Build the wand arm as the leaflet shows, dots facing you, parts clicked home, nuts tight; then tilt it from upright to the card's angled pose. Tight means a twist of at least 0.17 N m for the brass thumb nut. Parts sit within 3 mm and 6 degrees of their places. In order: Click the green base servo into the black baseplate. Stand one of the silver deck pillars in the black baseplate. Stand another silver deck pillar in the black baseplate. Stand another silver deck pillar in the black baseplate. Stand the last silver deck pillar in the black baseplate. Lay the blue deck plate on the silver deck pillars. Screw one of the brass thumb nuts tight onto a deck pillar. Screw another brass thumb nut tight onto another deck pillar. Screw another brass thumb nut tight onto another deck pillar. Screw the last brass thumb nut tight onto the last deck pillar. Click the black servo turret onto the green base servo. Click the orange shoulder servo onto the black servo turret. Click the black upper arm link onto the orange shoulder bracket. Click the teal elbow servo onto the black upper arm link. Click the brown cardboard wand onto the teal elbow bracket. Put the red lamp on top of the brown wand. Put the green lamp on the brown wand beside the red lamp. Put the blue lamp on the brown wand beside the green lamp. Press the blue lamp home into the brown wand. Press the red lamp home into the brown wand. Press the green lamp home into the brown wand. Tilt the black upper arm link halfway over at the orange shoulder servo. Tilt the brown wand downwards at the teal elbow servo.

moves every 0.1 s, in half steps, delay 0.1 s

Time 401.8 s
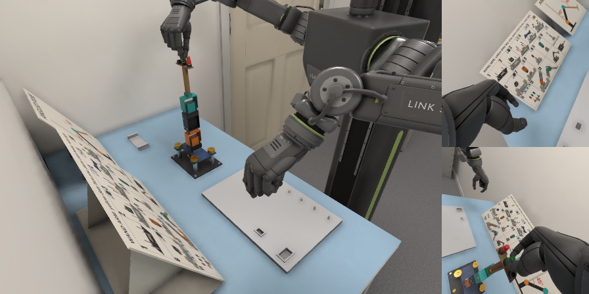C535 R473551431502600498463498407000t512530604i513547605m505538555r492536549l482534545e507523522 L516585337500600500596500529014t513479605i513442605m506464562r492466556l482467550e610545320

Rt501499500i500501500
Rt501499500i500502500
Rt500498500i500502500
Rt500497500i500503500
Rt500491500i499510500m500499502r500499502l500500501
Ri499509500m500499503r500498503l501499502
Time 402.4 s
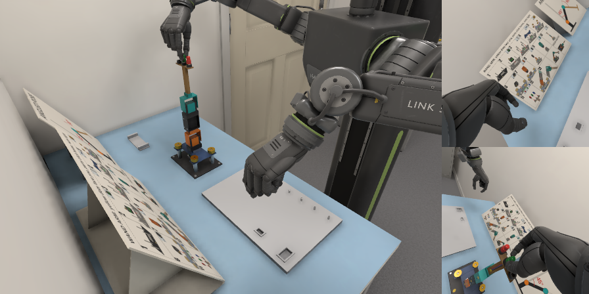C535 R473551431502600498463498407005t513527604i513550605m505538555r492536549l482534545e507523522 L516585337500600500596500529014t513479605i513442605m506464562r492466556l482467550e610545320

Rt500495500i500506500r500498503l501498503
Ri500502500m500500502r500498503
Rm500500502r500500502
Rm500500505r500500502l500500501
Rl500500501
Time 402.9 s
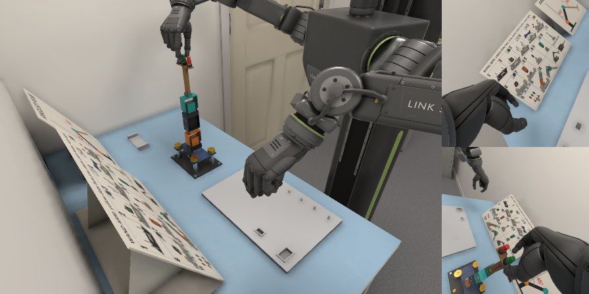C535 R473551431502600498463498407015t513520604i513559605m505537558r492533553l483532548e507523523 L516585337500600500596500529014t513479605i513442605m506464562r492466556l482467550e610545320

Rm500500502r500500502
Rm500500501l500500501
hold
R503496503
R503490503l500501501
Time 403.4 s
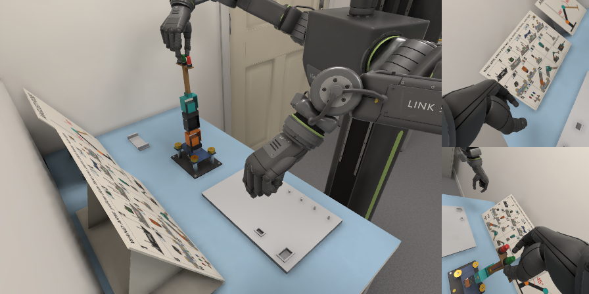C535 R473551431502600498463498407015t513520605i513559605m505536562r492533555l482532549e507523523 L516585337500600500596500529014t513479605i513442605m506464562r492466556l482467550e610545320

R501478502
R501462502
R508454500501498498500
R525452492500494500500
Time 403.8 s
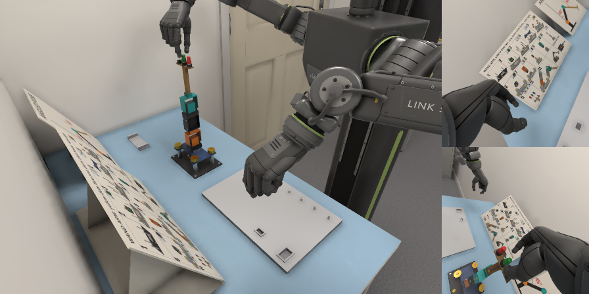C535 R474547431502600498463498407015t513520605i513559605m505536562r492533555l482533550e507522522 L516585337500600500596500529014t513479605i513442605m506464562r492466556l482467550e610545320

R553470480500488500500
R587498464500484500500e505482489
R610530454500482500500
R620554450502480501500
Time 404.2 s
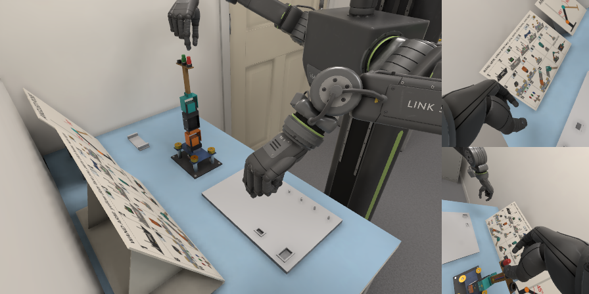C535 R482544427502600498469499405015t513520605i513559605m505536562r492533555l482533550e508519520 L516585337500600500596500529014t513479605i513442605m506464562r492466556l482467550e610545320

R617574452502480501500
R612586455500480500500
R606596457500480500500e488506470
R601604460500480500500
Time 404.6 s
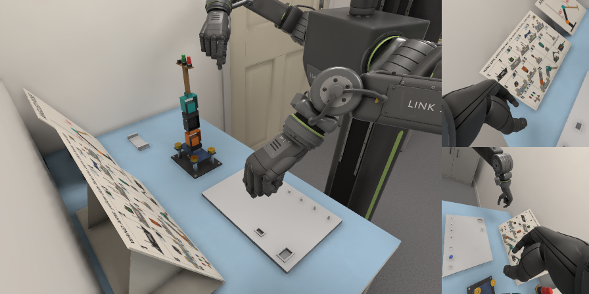C535 R501555419501600499480499402015t513520605i513559605m505536562r492533555l482533550e507519518 L516585337500600500596500529014t513479605i513442605m506464562r492466556l482467550e610545320

R593612464500480500500
R588618467500480500500
R579624470500478500500
R570630474500478500500e476538439
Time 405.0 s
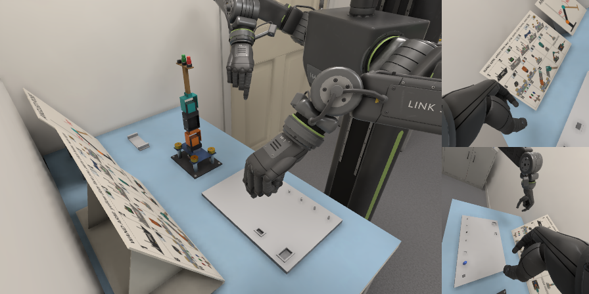C535 R515574413500600500491500400015t513520605i513559605m505536562r492533555l482533550e505521511 L516585337500600500596500529014t513479605i513442605m506464562r492466556l482467550e610545320

R560634477500480500500
R553638482500480500500
R544640485499480502500
R534644491498480501500
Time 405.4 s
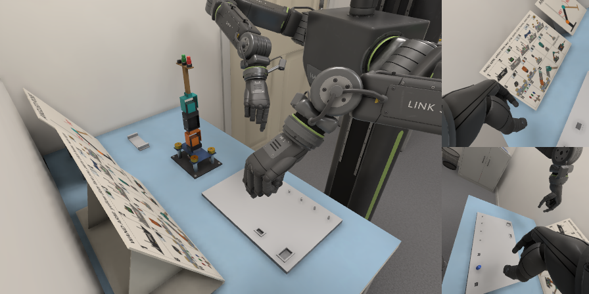C535 R525596409500600501502501400015t513520605i513559605m505536562r492533555l482533550e500528501 L516585337500600500596500529014t513479605i513442605m506464562r492466556l482467550e610545320

R524634494498482501500
R515612498499484502500e487574473
R508582500499488502500
R504554501499492502500
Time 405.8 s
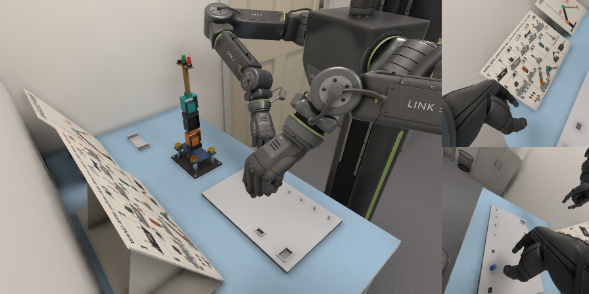C535 R528616407500600500513500401015t513520605i513559605m505536562r492533555l482533550e497543494 L516585337500600500596500529014t513479605i513442605m506464562r492466556l482467550e610545320

R501532502
hold
hold
hold
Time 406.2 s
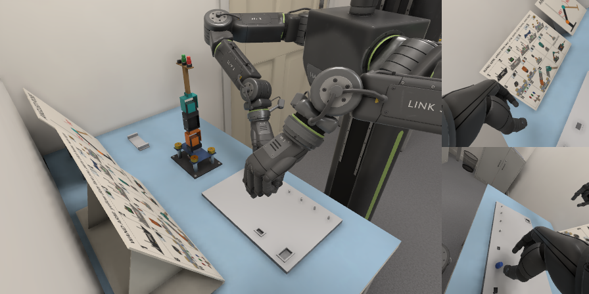C535 R529622407499600500515500401015t513520605i513559605m505536562r492533555l482533550e497548492 L516585337500600500596500529014t513479605i513442605m506464562r492466556l482467550e610545320

hold
R501508502501500498500
R499520502
R499538502
R501552502
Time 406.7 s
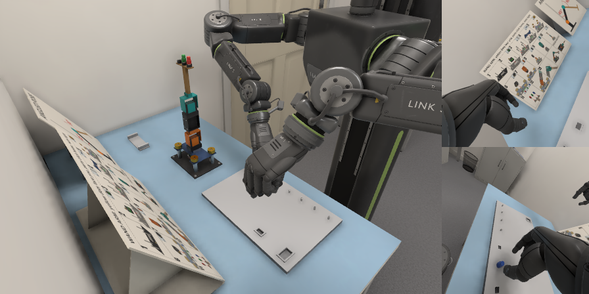C535 R528624407500600500515500401015t513520605i513559605m505536562r492533555l482533550e497549492 L516585337500600500596500529014t513479605i513442605m506464562r492466556l482467550e610545320

R501552502
R501546502
R501528502
hold
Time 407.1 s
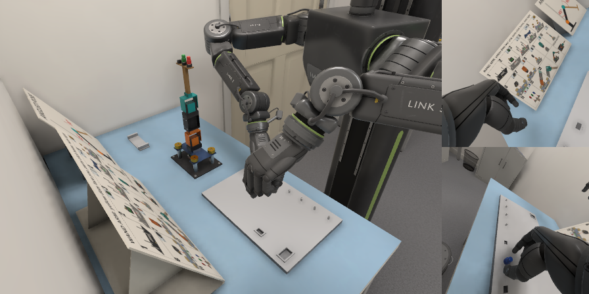C535 R528632407500600500515500401015t513520605i513559605m505536562r492533555l482533550e497555492 L516585337500600500596500529014t513479605i513442605m506464562r492466556l482467550e610545320

hold
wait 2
Rt500505500i500495500
hold
Rt500505500i500495500
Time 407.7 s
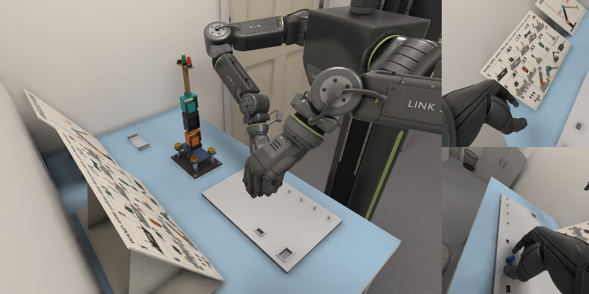C535 R528633407500600500515500401014t513521605i513558606m505536562r492533555l482533550e497557492 L516585337500600500596500529014t513479605i513442605m506464562r492466556l482467550e610545320

Rt499504500i500494500
Rt499504500i500495500
Rt500504500i501494500
Rt500505500i501494500
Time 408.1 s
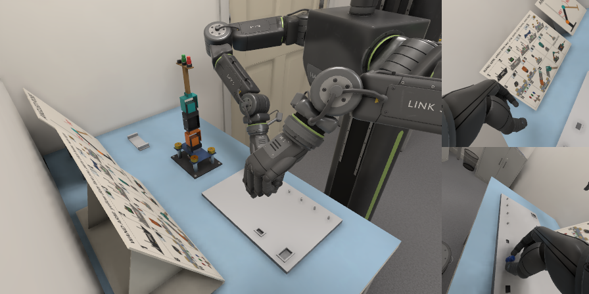C535 R528633407500600500515500401005t512527605i513551606m505536562r492533555l482533550e497557492 L516585337500600500596500529014t513479605i513442605m506464562r492466556l482467550e610545320

Rt500505500i500494500
Rt500502499i500497499
Rt501506498i501492497m500500498r500501499l500500499
R501498502i502492496m500500497r500500498l500500498
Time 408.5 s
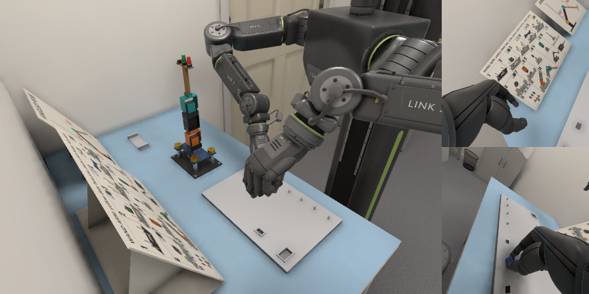C535 R529633407500600500515500401001t512529605i513548607m505536562r492533555l482533550e497557492 L516585337500600500596500529014t513479605i513442605m506464562r492466556l482467550e610545320

R501494502t501508498i501494497r500500497
R501486502m500500497l501500498
R501476502m500500497r500500498l501500498
R501464502t501506498r500500498
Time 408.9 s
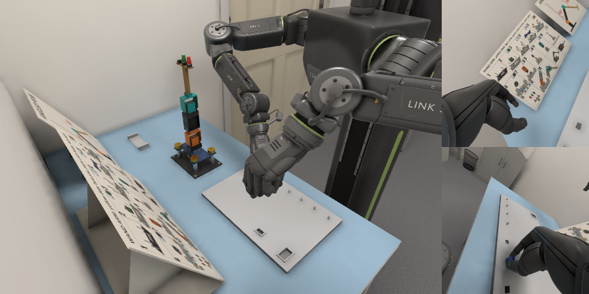C535 R528632407500600500515500401000t513530605i513548606m505536559r492533552l482533548e497557492 L516585337500600500596500529014t513479605i513442605m506464562r492466556l482467550e610545320

R501454502
R501436502m500500498r499501498l500500498e502444501
R501418502e503424505
R499396502e507410510
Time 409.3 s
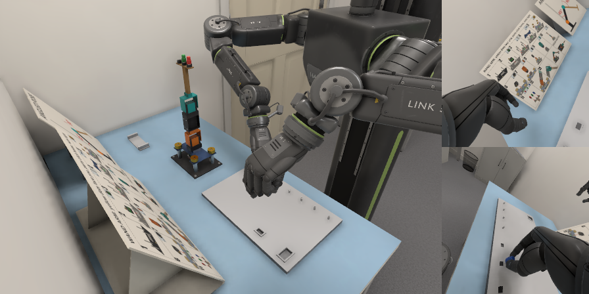C535 R528626407500600500515500401000t513530604i513548606m506537557r492533551l483533546e496551492 L516585337500600500596500529014t513479605i513442605m506464562r492466556l482467550e610545320

R499378504500504500500e514400516
R496366505500508500500e520398524
R494360507500514500500e525402530
R490358507501516498500e527410537
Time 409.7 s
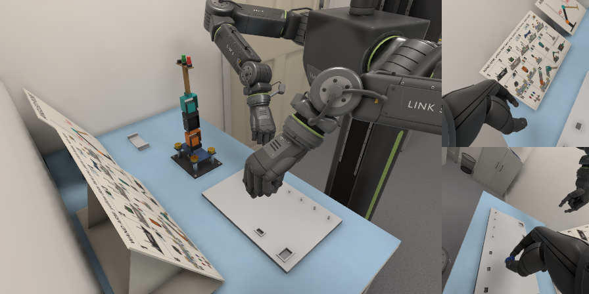C535 R528607407500600500513500401000t513530604i513548606m506537556r491534550l482533545e498536495 L516585337500600500596500529014t513479605i513442605m506464562r492466556l482467550e610545320

R487358509501516498500e529420539
R482358512501516498500e530432542
R479358515500516500500e529442544
R472360517500516500500e527452543
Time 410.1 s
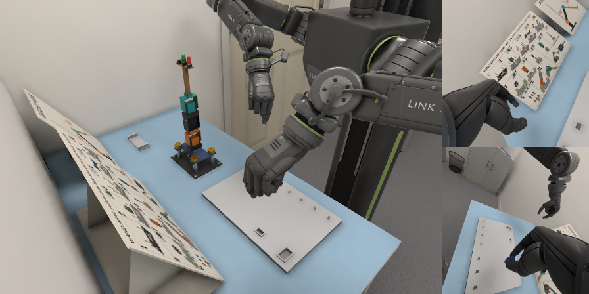C535 R526585408500600500504500400000t513530604i513548606m506537556r491534550l482533545e503522501 L516585337500600500596500529014t513479605i513442605m506464562r492466556l482467550e610545320

R467360520500516500500e526458541
R461364522500514500500e525464536
R453368526500516500500
R446372531500516500500
